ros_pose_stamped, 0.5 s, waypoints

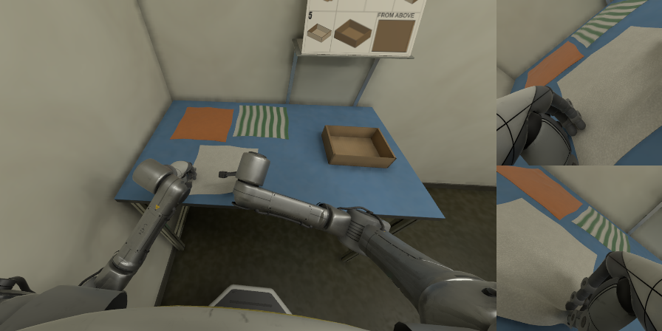R 538 36 841, 0 0 -100, 100 0 0, 0, tips 17 40 133, 26 54 136, 4 53 135, -11 51 131. L 516 272 816, 2 0 -100, -100 0 -2, 52, tips 13 -15 134, 25 -82 135, 7 -83 135, -11 -83 131. Base. Head 5 50. Camera 130 7 1415, 64 6 -77, 9 -100 0
right_pose: {position: {x: 0.5377, y: 0.0363, z: 0.8411}, orientation: {x: -0.706, y: -0.708, z: 0.002, w: 0.001}}
right_gripper: {position: 0.0000}
right_thumb: {thumb_x: 0.0170, thumb_y: 0.0403, thumb_z: 0.1327}
right_index: {index_x: 0.0260, index_y: 0.0537, index_z: 0.1356}
right_middle: {middle_x: 0.0042, middle_y: 0.0525, middle_z: 0.1347}
right_ring: {ring_x: -0.0110, ring_y: 0.0510, ring_z: 0.1312}
left_pose: {position: {x: 0.5164, y: 0.2719, z: 0.8164}, orientation: {x: -0.707, y: 0.707, z: -0.009, w: 0.008}}
left_gripper: {position: 0.0517}
left_thumb: {thumb_x: 0.0127, thumb_y: -0.0147, thumb_z: 0.1340}
left_index: {index_x: 0.0251, index_y: -0.0825, index_z: 0.1350}
left_middle: {middle_x: 0.0067, middle_y: -0.0829, middle_z: 0.1350}
left_ring: {ring_x: -0.0110, ring_y: -0.0832, ring_z: 0.1312}
base: {forward: 0.0000, left: 0.0000, turn_left: 0.000}
head: {pan: 0.086, tilt: 0.871}

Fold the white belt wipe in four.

right_pose: {position: {x: 0.5387, y: 0.0363, z: 0.8404}, orientation: {x: -0.706, y: -0.708, z: 0.002, w: 0.001}}
right_thumb: {thumb_x: 0.0208, thumb_y: 0.0742, thumb_z: 0.1163}
right_index: {index_x: 0.0184, index_y: 0.0302, index_z: 0.1242}
right_middle: {middle_x: 0.0055, middle_y: 0.0426, middle_z: 0.1291}
right_ring: {ring_x: -0.0110, ring_y: 0.0523, ring_z: 0.1314}
left_pose: {position: {x: 0.5231, y: 0.2722, z: 0.8135}, orientation: {x: -0.707, y: 0.707, z: -0.007, w: 0.006}}
left_gripper: {position: 0.0334}
left_thumb: {thumb_x: 0.0137, thumb_y: -0.0197, thumb_z: 0.1337}
left_index: {index_x: 0.0250, index_y: -0.0746, index_z: 0.1360}
left_middle: {middle_x: 0.0067, middle_y: -0.0751, middle_z: 0.1360}
left_ring: {ring_x: -0.0110, ring_y: -0.0736, ring_z: 0.1312}
base: {forward: -0.0001, left: 0.0003, turn_left: 0.000}
head: {pan: 0.090, tilt: 0.859}
